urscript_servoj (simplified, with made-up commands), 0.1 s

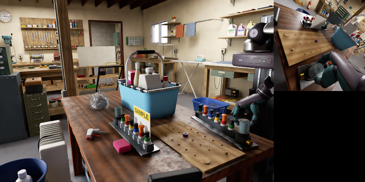R joints -91 89 -56 105 57 36 72, 405 187 103, -1 1 -100, 54 -84 -1, 35, tips 13 22 124, 24 72 125, 6 72 125, -10 43 56, -22 42 51. Torso joints 845. Base. Camera 1165 653 435, -44 -87 -22, -89 45 -3
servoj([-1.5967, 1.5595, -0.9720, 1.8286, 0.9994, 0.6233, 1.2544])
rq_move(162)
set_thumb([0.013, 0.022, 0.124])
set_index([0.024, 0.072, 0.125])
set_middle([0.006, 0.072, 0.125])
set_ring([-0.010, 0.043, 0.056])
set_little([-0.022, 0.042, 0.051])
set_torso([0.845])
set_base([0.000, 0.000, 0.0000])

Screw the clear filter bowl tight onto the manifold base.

servoj([-1.5030, 1.6326, -1.0688, 1.6298, 0.9408, 1.0605, 1.7331])
rq_move(201)
set_thumb([0.016, 0.037, 0.121])
set_index([0.023, 0.065, 0.124])
set_middle([0.006, 0.064, 0.123])
set_little([-0.021, 0.042, 0.051])
set_base([0.000, 0.000, -0.0001])
